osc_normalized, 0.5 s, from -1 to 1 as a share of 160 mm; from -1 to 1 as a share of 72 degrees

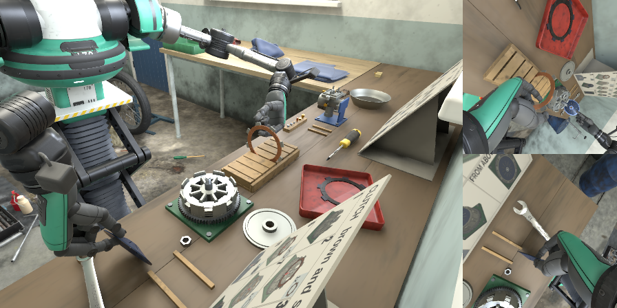R 523 -138 90, 8 66 -74, -1 -74 -67, 0, tips 16 42 123, 17 54 124, 7 45 63, -10 43 56, -22 42 51. L 490 294 118, 0 -100 1, -37 1 93, 14, tips 15 -26 125, 15 -67 125, 6 -44 75, -10 -40 66, -21 -39 60. Base. Camera 858 -232 436, -56 63 -54, 75 67 0

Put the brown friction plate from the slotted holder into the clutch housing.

[0.000, 0.000, 0.000, 0.000, 0.000, 0.000, 1.00, 0.000, 0.000, 0.000, 0.000, 0.000, 0.000, 0.000, 0.000, 0.000, 0.000, 0.000, 0.000, 0.000, 0.000, 0.000, 0.000, 0.000, 0.000, 0.000, 0.000, 0.000, 0.87, 0.000, -0.035, 0.001, -0.002, 0.021, -0.005, 0.000, 0.000, 0.000, 0.000, 0.000, 0.000, 0.000, 0.000, 0.000, 0.000, 0.000, 0.000]
